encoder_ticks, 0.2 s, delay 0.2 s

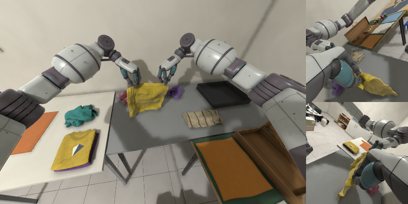R joints 103 43 -66 76 120 -88 -70, 771 -193 1065, -3 13 -99, -24 96 13, 0, tips 21 50 152, 31 60 154, 6 61 153. L joints 104 26 -66 72 116 -88 -69, 774 8 1065, -5 -13 -99, 42 90 -14, 0, tips 21 -45 154, 29 -66 155, 4 -63 156. Torso joints 451. Base. Head -10 42. Camera 213 -15 1414, 73 -13 -67, -17 -98 0
3223,2538,1294,2918,3411,1050,1249,0,21,50,152,31,60,154,6,61,153,3229,2343,1297,2865,3365,1046,1262,0,21,-45,154,29,-66,155,4,-63,156,451,0,0,2048,1934,2527

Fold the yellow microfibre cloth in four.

3187,2584,1299,3007,3415,1078,1258,0,26,82,137,28,37,143,7,52,148,3202,2377,1289,2952,3369,1066,1276,0,26,-84,137,28,-42,144,7,-49,147,451,0,0,2048,1933,2527
